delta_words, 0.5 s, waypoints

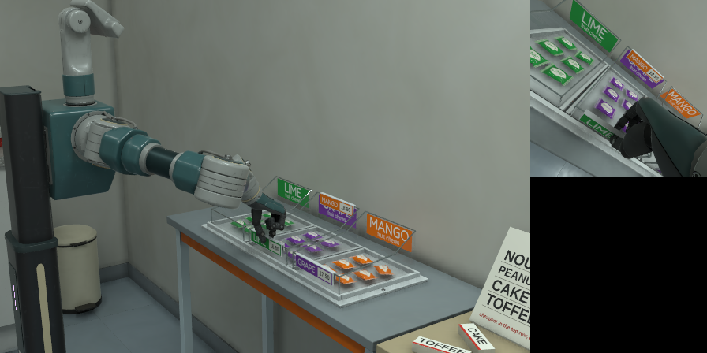R -3 657 1806, 0 100 0, 84 0 54, 0, tips 15 35 124, 16 57 126, 7 44 71, -9 40 63, -21 39 57. Base. Camera 713, 0 26 97, 100 1 0

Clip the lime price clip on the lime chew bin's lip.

R left 11 up 46 away 16 tipaway 0 open 1t500504499i500495499m500500498r499501498l500501499 B500500500
